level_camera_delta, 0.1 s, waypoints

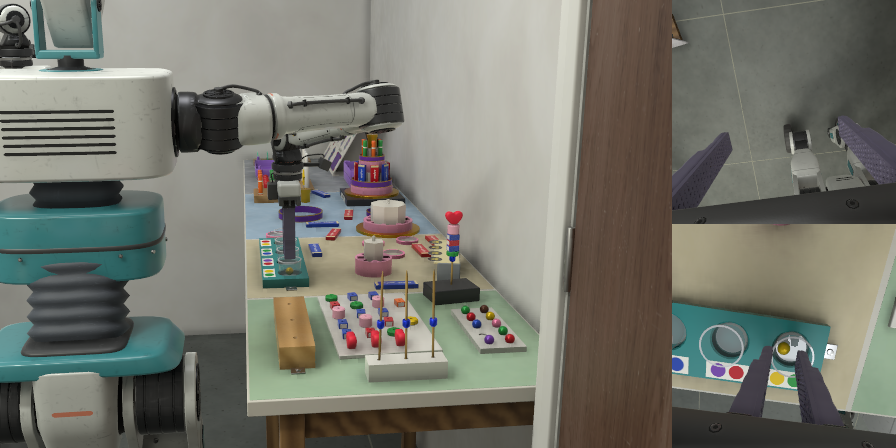R -105 489 1700, 1 100 0, 12 0 -99, 28. L -655 244 1643, 0 100 0, 99 0 13, 128. Base. Camera 556, 0 24 97, 100 0 0

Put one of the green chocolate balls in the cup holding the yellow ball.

R500500500500501500501 B500500500
